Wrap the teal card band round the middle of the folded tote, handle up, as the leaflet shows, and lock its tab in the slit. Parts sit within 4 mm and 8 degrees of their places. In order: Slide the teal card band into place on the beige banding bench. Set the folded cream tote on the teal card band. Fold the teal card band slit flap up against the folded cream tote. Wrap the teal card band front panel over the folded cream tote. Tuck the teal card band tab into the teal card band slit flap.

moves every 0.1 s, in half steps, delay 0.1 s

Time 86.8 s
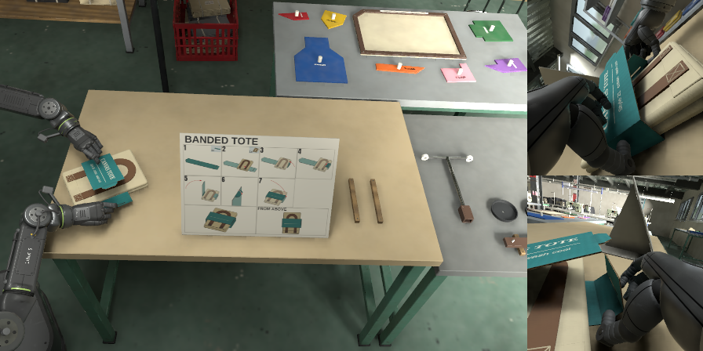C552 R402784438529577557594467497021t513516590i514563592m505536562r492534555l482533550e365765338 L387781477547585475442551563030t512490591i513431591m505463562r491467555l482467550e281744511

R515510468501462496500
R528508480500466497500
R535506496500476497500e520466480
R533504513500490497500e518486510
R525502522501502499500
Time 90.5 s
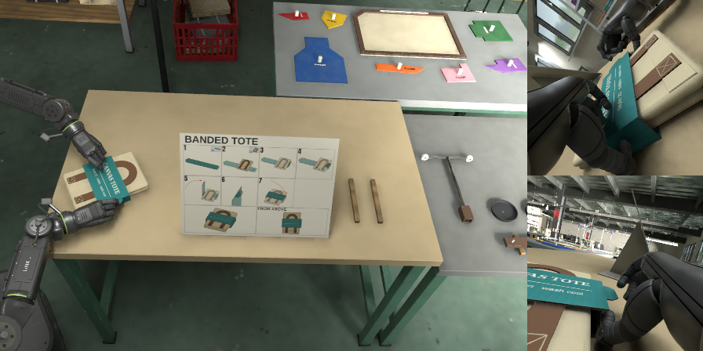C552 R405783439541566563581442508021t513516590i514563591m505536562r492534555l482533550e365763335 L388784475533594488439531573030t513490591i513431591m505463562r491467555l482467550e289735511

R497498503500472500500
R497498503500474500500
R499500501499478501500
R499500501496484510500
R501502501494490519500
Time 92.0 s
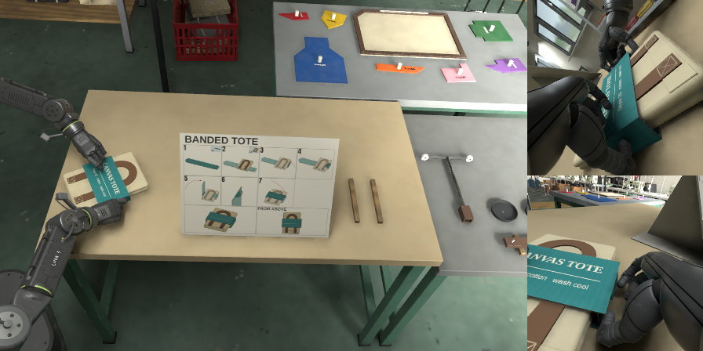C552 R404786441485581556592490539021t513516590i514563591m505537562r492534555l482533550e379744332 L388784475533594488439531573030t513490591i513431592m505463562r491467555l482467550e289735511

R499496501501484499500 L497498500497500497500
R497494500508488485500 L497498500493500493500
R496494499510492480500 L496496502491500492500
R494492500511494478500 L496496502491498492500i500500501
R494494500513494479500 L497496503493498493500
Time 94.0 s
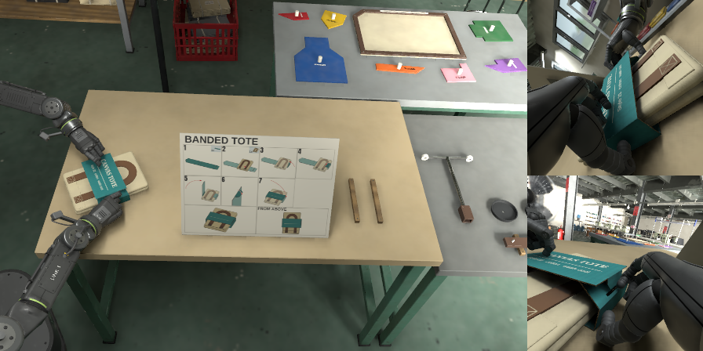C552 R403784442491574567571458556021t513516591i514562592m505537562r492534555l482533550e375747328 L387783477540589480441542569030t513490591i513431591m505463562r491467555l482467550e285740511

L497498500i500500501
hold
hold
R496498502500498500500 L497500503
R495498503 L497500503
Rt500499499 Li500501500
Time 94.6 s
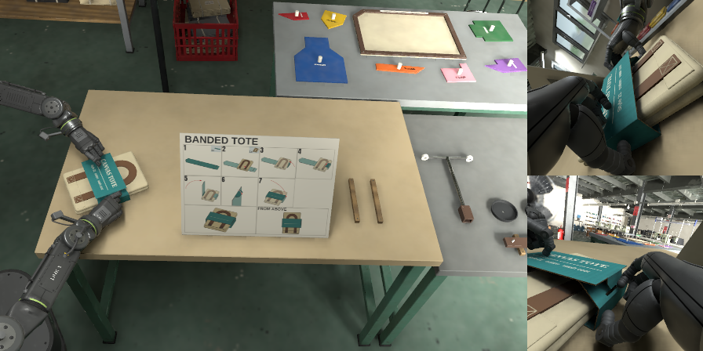C552 R403784442491574567571458556021t514516591i514563592m505536562r492534555l482533550e375747328 L387783477540589480441542569030t513490591i513431591m505463562r491467555l482467550e285740511

Ri500500499 L499500499501500501500
L500500497503502503500
R497500500499500501500
L500502497504500504500
R499500499497500503500 L499502499506500502500
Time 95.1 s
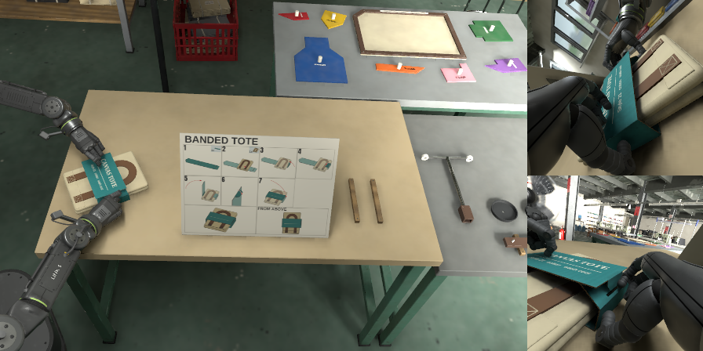C552 R403784442490574567571458557022t513515590i514563591m505537562r492534555l482533550e375747328 L387783478539590480441541570030t513490591i513432591m505463562r491467555l482467550e285740511

R499500499497506503500t501501501i500500501 L499502499507500504500
R500500497497510503500 L499502499506500505500
Rt500501501
hold
hold
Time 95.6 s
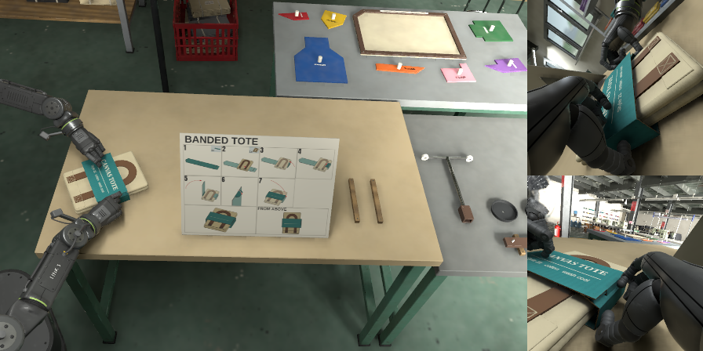C552 R403784442491575566574461554021t514516591i514563592m505537562r492534555l482533550e375747328 L387784477536592484440537571030t513490591i513432591m505463562r491467555l482467550e286738512

hold
R497498500499510499500e496510504 L499498501501502501500
R497498500499520499500
R496498499501524499500 L497500500501502501500
R496498499501524499500 L497500500504502501500
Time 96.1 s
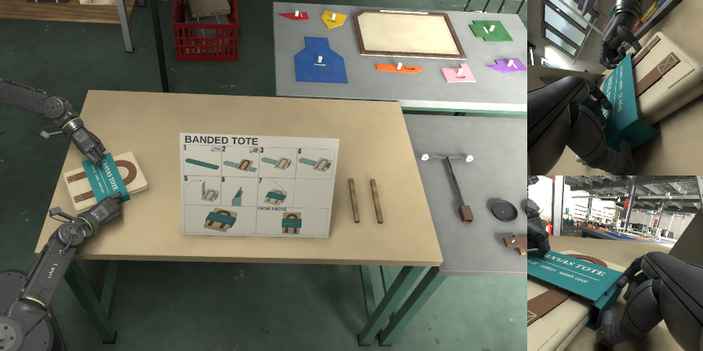C552 R403784442496575566578461549021t513516591i514563592m505537562r492534555l482533550e374748328 L387784478536592484440536572030t513490591i513432591m505463562r491467555l482467550e287737512

R497498497501524499500t501500500 L499502499507502504500
R500498497500524500500 L499502499509502508500
R500498497500518500500 L499502499507500507500i500500501
Li500500501
R500500497501504499500 L497500500496500496500
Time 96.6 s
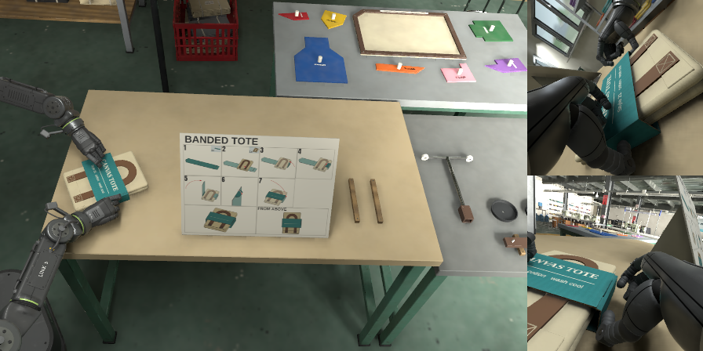C552 R404784441506575566584460537021t513516591i514563592m505536562r492534555l482533550e370754329 L387784478532594488440530574030t513490591i513431591m505463562r491467555l482467550e288735512

R501500496503502497500 L496498502488500489500
L496496502484498485500
R500498494501502496500 L496494504484498485500
R500498494 L497494503488498489500
hold
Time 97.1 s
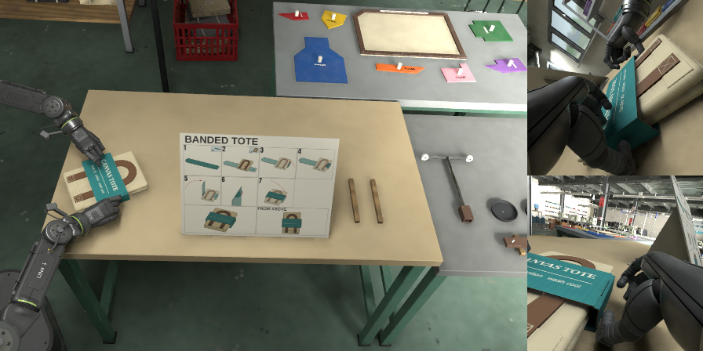C552 R404784441509574567584459535021t514516591i514563592m505536562r492534555l482533550e369756329 L387783478539590480442541570030t513490591i513431592m505463562r491467555l482467550e285740511

Li500500499
hold
hold
R503482484 L489488509
R507466471t500498500i500502500 L481476518t500501500i500499500e485482514
R509458465 L477466523
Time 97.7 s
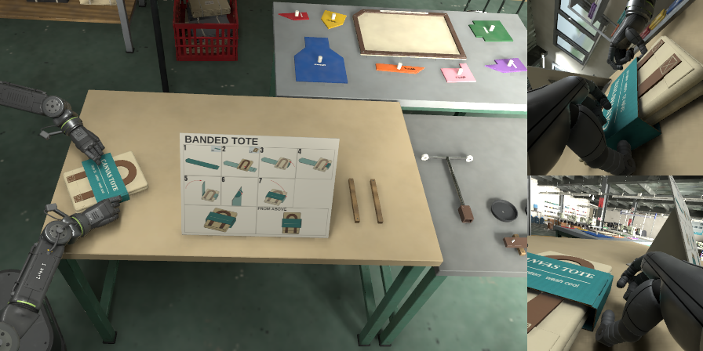C552 R404783440509574567584458535021t514516591i514563592m505537562r492534555l482533550e369755328 L386783479540589479442543569030t513490591i513431591m505463562r491467555l482467550e284741511

R507462468t500497500 L477462523t500502501i500497502
R503466473t499497500i499503500e511464475 L477464517t500502502
R500468476 L477466517t500502502i500498503
R499468477t498496500i499505500 L478466513t500503503i500498503
R499468477t500498500i500502500 L478466513
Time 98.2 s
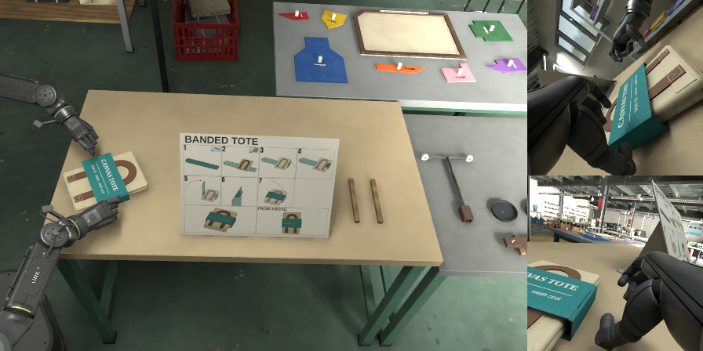C552 R406776433509574567584458535026t513512591i513566592m505536562r492534555l482533550e371748321 L382776483541589479442543569034t513492592i513428593m505463562r491467555l482467550e279736515

R499468477t500494503i500505503 L479466511t500504504i500497504
R499468477t501498501i500502501 L478466513
R499468477t500494505i500505506 L479466511t500503504i500497504
R499468477t500497503i500502503 L478466513
R499468477t500494506i500504506 L479466511t500503504i500497504
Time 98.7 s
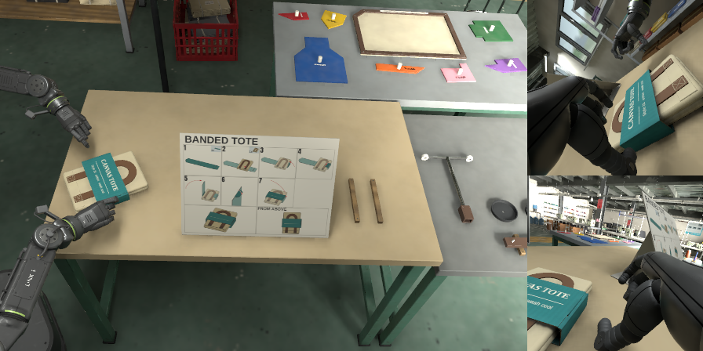C552 R406769429509574567584458535034t513507593i513572594m505536562r492534555l482533550e371742317 L378769486541589479442543569041t513497597i513424599m505463562r491467555l482467550e275733517

R499468477t500497503i500502502 L478466513t500502502i500498502
R499468477t500495506i500503506 L479466511t500504505i500496505e484476510
R499468477t500498503i500502502 L478466513t500502503i500498502e482480508
R497470479t500496505i500505505 L481470510t502504503i500497502e483482507
R499472480t501496503 L482472508t500502501i500499501
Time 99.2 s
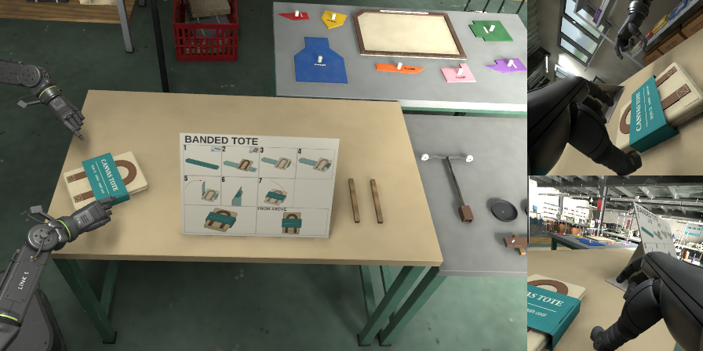C552 R406762424509574567584458535044t513500601i513578602m505536562r492534555l482533550e371735312 L374762489541589479442543569049t513502603i512418605m505463562r491467555l482467550e270729519

R498480487t500497503i500504503 L488482505
hold
hold
hold
hold
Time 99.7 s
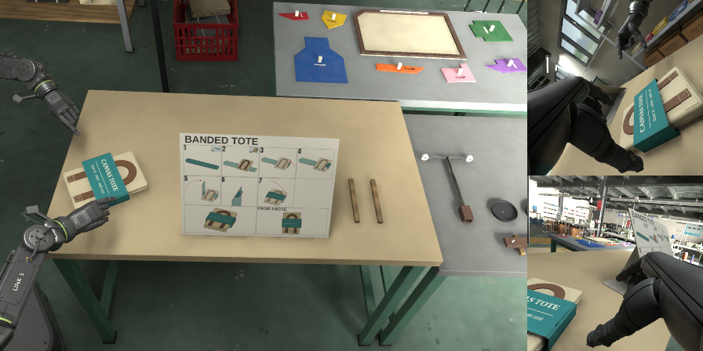C552 R406759422509574567584458535051t513496605i512583606m505536562r492534555l482533550e370732310 L372758490541589479442543569051t513504604i512417606m505463562r491467555l482467550e268727520

hold
hold
R499498499
R500498497
hold
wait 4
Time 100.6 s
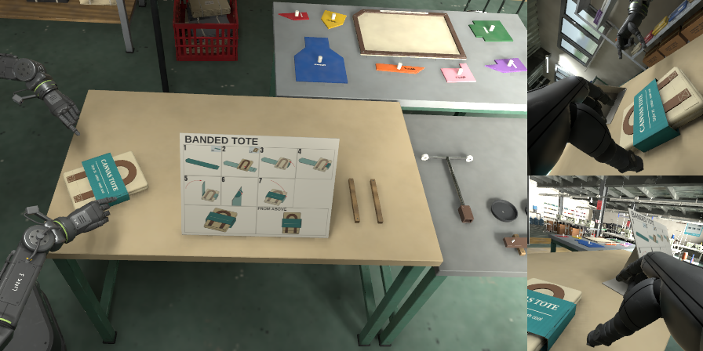C552 R406759421509574567584458535050t513497605i512583606m505537562r492534555l482533550e370731309 L372758490541589479442543569051t513504604i512417606m505463562r491467555l482467550e268727520

hold
hold
hold
hold
hold
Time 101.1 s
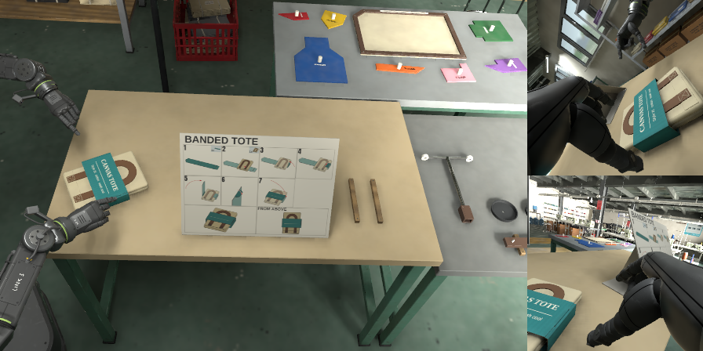C552 R406759421509574567584458535050t513497605i512583606m505536562r492534555l482533550e370731309 L372758490541589479442543569051t513504604i512417606m505463562r491467555l482467550e268727520

done
